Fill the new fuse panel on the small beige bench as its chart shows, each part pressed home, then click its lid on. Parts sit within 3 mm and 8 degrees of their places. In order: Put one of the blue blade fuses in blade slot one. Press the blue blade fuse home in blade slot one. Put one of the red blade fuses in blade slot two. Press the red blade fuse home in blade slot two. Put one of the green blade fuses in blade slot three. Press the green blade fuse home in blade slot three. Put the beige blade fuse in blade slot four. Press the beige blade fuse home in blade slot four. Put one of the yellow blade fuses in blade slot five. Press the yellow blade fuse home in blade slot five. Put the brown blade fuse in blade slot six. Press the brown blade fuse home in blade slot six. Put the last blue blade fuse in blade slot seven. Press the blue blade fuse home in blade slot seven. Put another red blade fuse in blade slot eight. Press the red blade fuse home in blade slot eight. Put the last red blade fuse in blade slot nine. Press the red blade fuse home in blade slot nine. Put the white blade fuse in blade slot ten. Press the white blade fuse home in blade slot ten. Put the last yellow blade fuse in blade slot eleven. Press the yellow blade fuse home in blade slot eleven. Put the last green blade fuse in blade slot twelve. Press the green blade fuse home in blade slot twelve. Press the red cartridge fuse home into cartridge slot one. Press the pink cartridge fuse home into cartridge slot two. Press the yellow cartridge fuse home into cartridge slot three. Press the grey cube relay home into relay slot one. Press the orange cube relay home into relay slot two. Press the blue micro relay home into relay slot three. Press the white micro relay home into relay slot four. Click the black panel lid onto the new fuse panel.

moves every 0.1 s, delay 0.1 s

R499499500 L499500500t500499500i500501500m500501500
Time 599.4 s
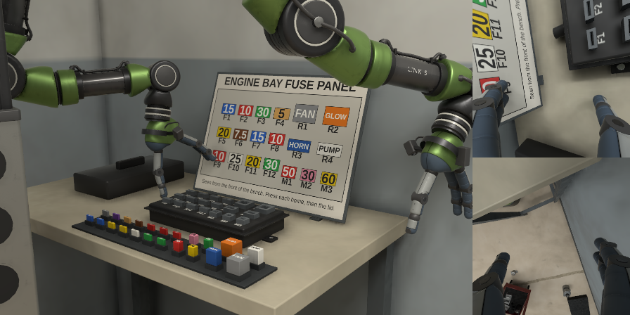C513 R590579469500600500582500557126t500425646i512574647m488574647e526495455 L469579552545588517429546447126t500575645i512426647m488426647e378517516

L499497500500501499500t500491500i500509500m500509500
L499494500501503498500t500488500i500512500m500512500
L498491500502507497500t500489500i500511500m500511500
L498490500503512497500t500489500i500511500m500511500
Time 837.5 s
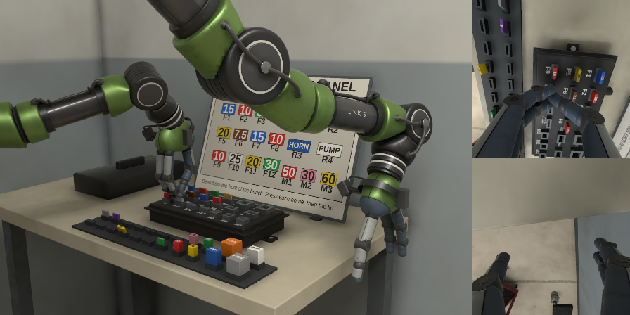C513 R560594457500600500565500576126t500425646i512574647m488574647e503509427 L469577509501600501562499578000t500505643i512497645m488497644e376535469

L499497499
L499494499
L499491499t500479488
L499489500t500486492i500511494m500509495
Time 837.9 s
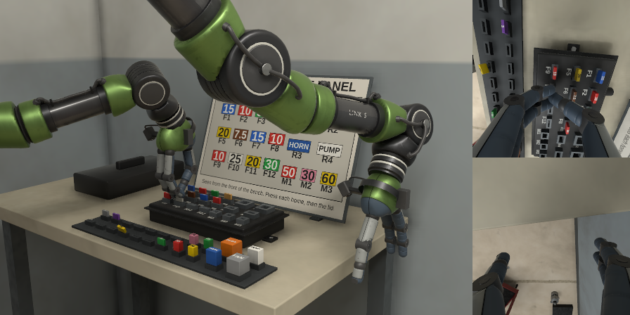C513 R561594457500600500565500576126t500425646i512574647m488574647e502510427 L469577509500600500562500578000t500505643i512497646m488497644e377535469

L500489500t500499499i500499499m500498500
Lt500512503i500489501m500490502
Lt500512503i500489501m500490502
hold
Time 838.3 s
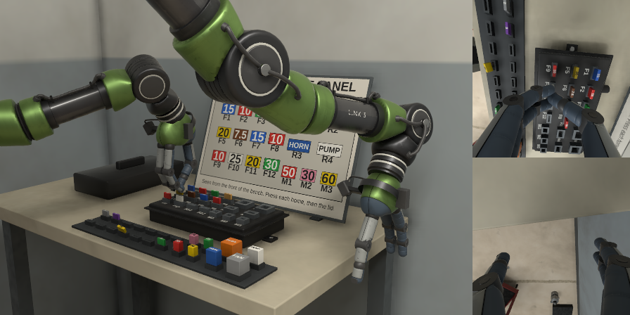C513 R560594457500600500565500576126t500425646i512574647m488574647e502510427 L469574509500600500562500578000t500507643i512494645m488493645e377534469

Li500495501
hold
hold
hold
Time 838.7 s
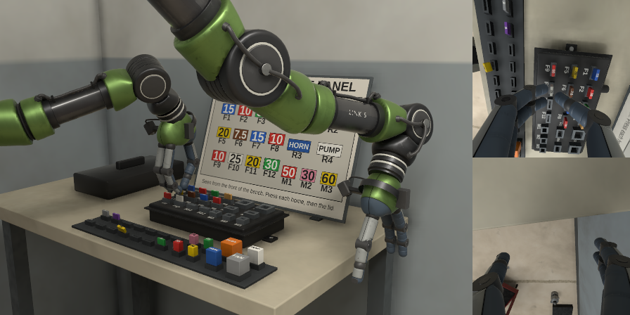C513 R561594457500600500565500576126t500425646i512574647m488574647e502510427 L469574509500600500562500578010t500514645i512487646m488487646e377534469

L496497497
L493495495
L486495488502495498500
L480496482503490496500
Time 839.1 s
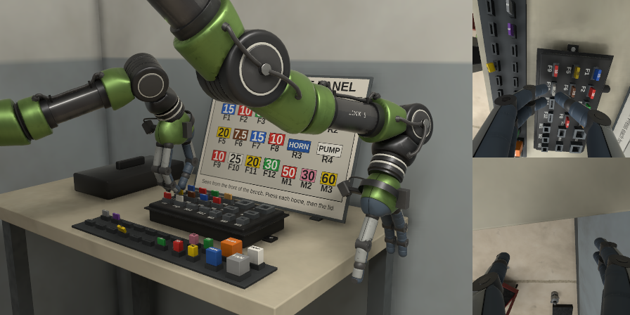C513 R561594457500600500565500576126t500425646i512574647m488574647e502510427 L468573508500600501562499579010t500514645i512487646m488487646e375535468

L473498475505485494500t500497499i500502499m500502499
L469499471505483494500t500499500i500502500m500501500
L466499469506481493500t500498499i500502499m500502499
L466500468506480493500t500496499i500504499m500504499
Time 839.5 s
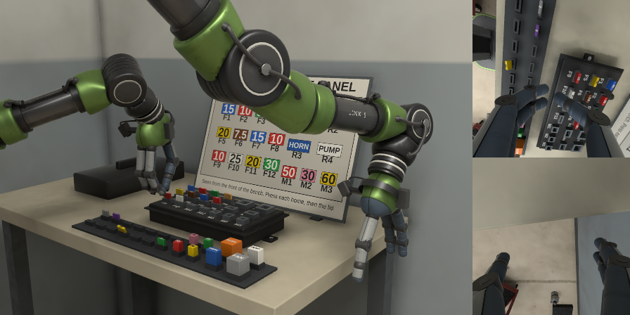C513 R560594457500600500565500576126t500425646i512574647m488574647e502510427 L460572500506600506548492587008t500513645i512488646m488488646e367535465

L466502469507479492500t500502501i500499501m500499501
L467504470507479492500t500499500i500501500m500501500
L471510473506479492500t500503501i500498501m500498501
L476515478506479492500t500500501
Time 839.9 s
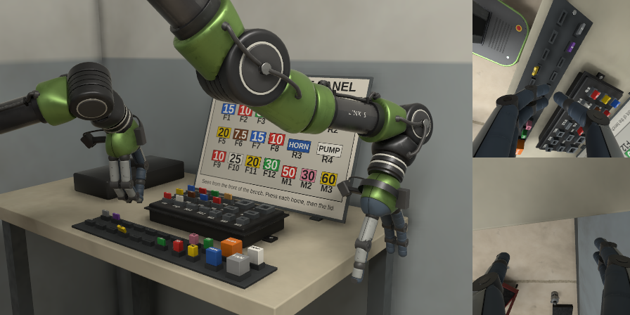C513 R560594457500600500565500576126t500425646i512574647m488574647e502510427 L448573489513598518522480595006t500512645i512489646m488489646e352535465

L483521484506479493500m500499501
L489523490506480493500
L494520495506482493500
L497516498505484494500
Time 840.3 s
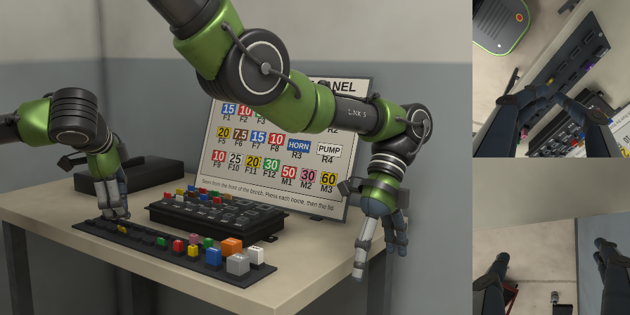C513 R560594457500600500565500576126t500425646i512574647m488574647e502510427 L444581485515595528497472596007t500512646i512488647m488488647e351535467

L499510499
L499506499
L499503499
L499502499500499500500
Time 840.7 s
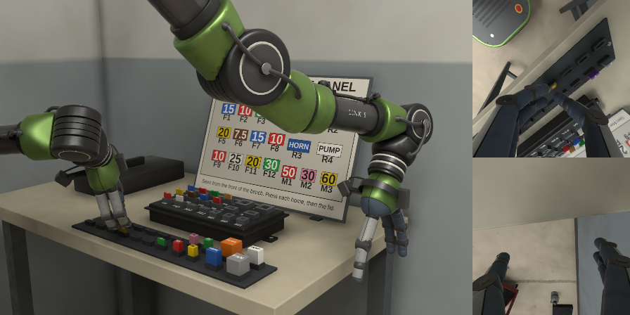C513 R561594457500600500565500576126t500425646i512574647m488574647e502510427 L444583485516593532488469594007t500512646i512488647m488488647e353535467

hold
hold
hold
L499502501
L500505502
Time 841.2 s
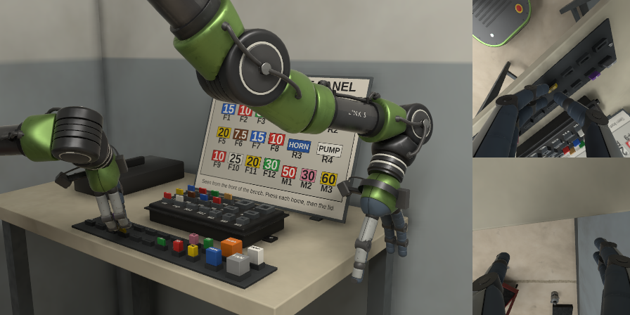C513 R560594457500600500565500576126t500425646i512574647m488574647e502510427 L444584484515593532488469594007t500512646i512488647m488488647e353535466

L500507503500499501500
L501508504
L501506503500499501500
L500505502
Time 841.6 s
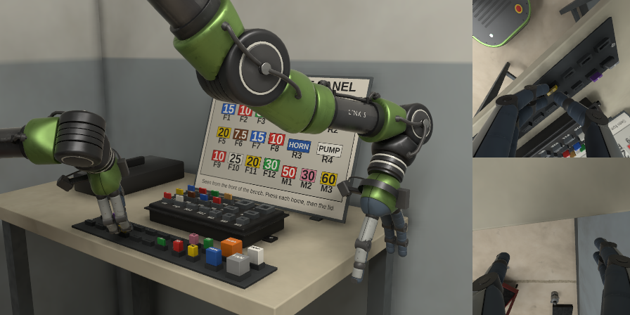C513 R560594457500600500565500576126t500425646i512574647m488574647e502510427 L444586486514594532487469594007t500512646i512488647m488488647e354535466

hold
hold
hold
Lt500494500i500505500m500506500
hold
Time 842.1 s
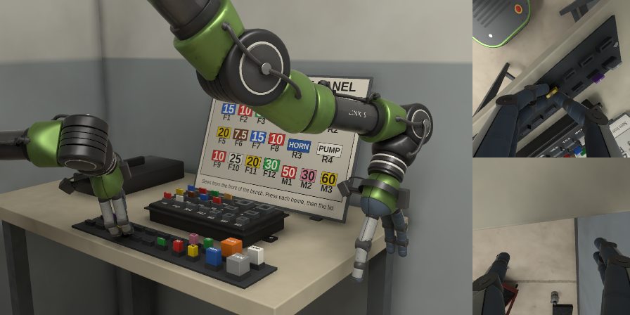C513 R560594457500600500565500576126t500425646i512574647m488574647e502510427 L445587486514594532487469594007t500512646i512488647m488488647e354535466

Lt500494500i500505500m500506500
Lt500499500i500505500m500505500
Lt500496498i500503499m500502499
Lt500493496i500505497m500504497
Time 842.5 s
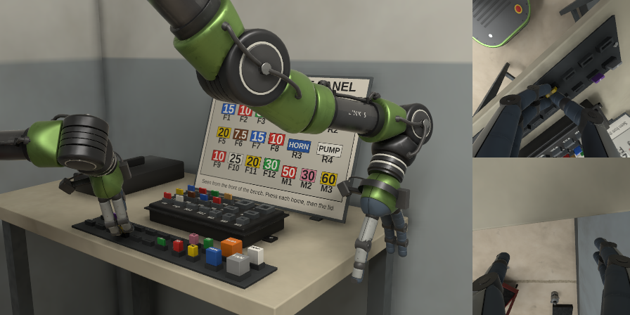C513 R560594457500600500565500576126t500425646i512574647m488574647e502510427 L445587486514594532487469594000t500508646i512492647m488495647e354535466

Lt500491496i500505497m500504497
Li500507497m500504498
hold
Li500508497
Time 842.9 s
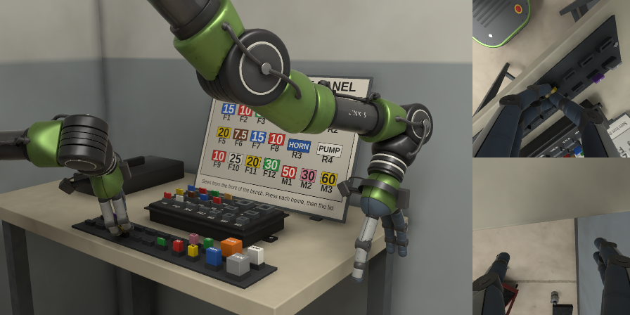C513 R560594457500600500565500576126t500425646i512574647m488574647e502510427 L445587486514594532487469594000t500505645i512492647m488496645e354535466

hold
hold
L499493500t500487493i500513494m500509496
L499484500t500478487i500520490m500516492
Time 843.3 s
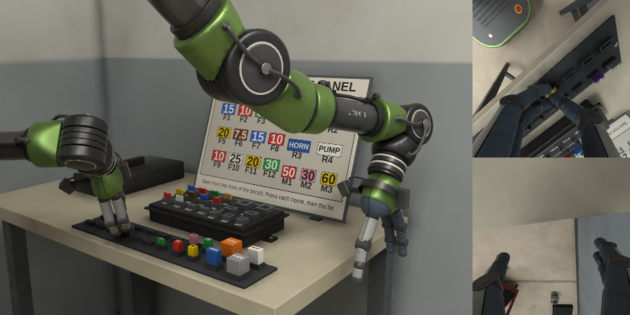C513 R560594457500600500565500576126t500425646i512574647m488574647e502510427 L445587486514594532487469594000t500506645i512492647m488497645e354535466

L502472502t500474483i500524487m500519489
L506465504499500500500t500478486i500522488m500516491
L515466509495499502500t500485491i500518491m500510494
L525473515490499504500t500491496i500514494m500505497
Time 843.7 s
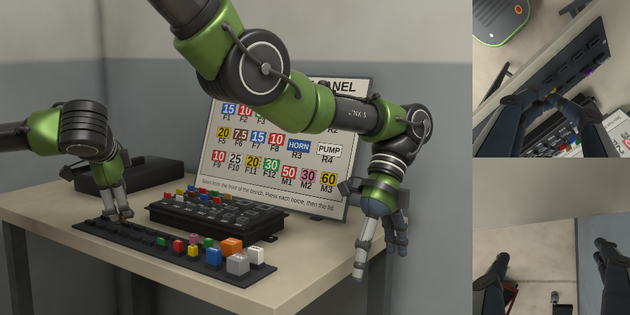C513 R560594457500600500565500576126t500425646i512574647m488574647e502510427 L446578487514594532487470595000t500503643i512492646m488500644e356535465

L535483521485498505500t500492497i500513495m500505498
L543491526482498506500i500513494
L547496528480497507500
L548498529479497507500t500488494i500514493m500507496
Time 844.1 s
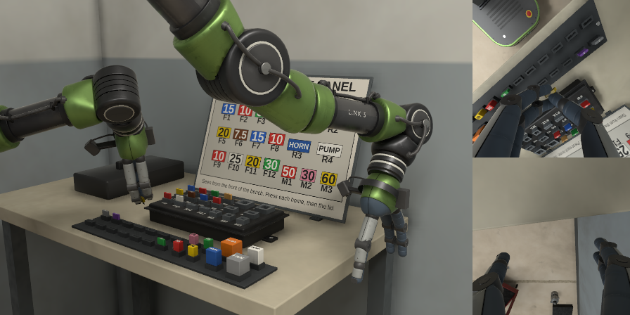C513 R560594457500600500565500576126t500425646i512574647m488574647e502510427 L456573492508598518486483598000t500505645i512492647m488499645e368535464

L546499528479497507500t500485492i500516492m500509495
L542501526480498507500t500483491i500518491m500511494
L533504521481498506500t500481489i500520489m500513493
L523507515483498505500t500479487i500522488m500515492
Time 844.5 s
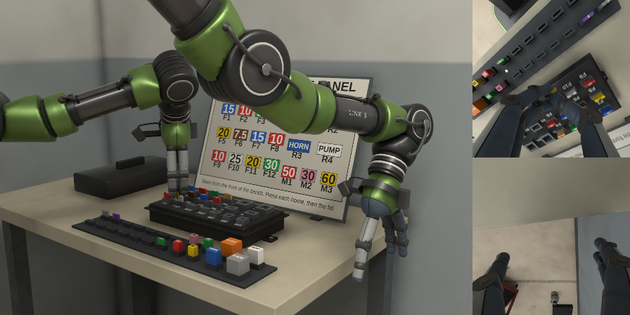C513 R561594457500600500565500576126t500425646i512574647m488574647e502510427 L473574502498600491483509598000t500504644i512492647m488499644e396529472

L512507509489498503500t500477485i500524486m500516490
L504506504
L500503501498500500500t500482490i500521489m500511493
Lt500489495i500516492m500507497
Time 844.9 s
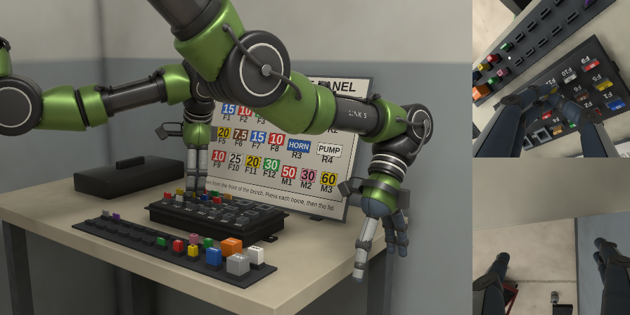C513 R561594457500600500565500576126t500425646i512574647m488574647e502510427 L478576505495597478481520596000t500503644i512493646m488501644e401527476

Lt500492497i500513494m500504498
Lm500504498
hold
hold
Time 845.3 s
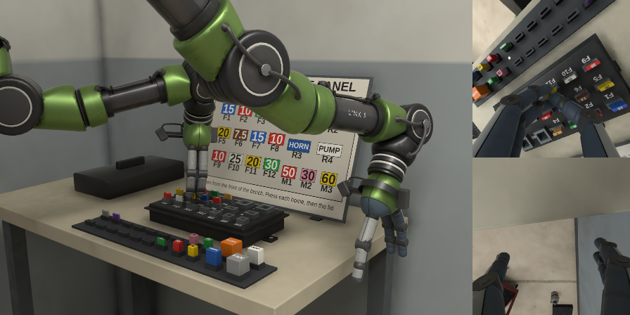C513 R561594457500600500565500576126t500425646i512574647m488574647e502510427 L478576505495597478481521596000t500504645i512493646m488499645e401527476

L498501499501500499500
L498502499502500498500
L498503499
L498503499
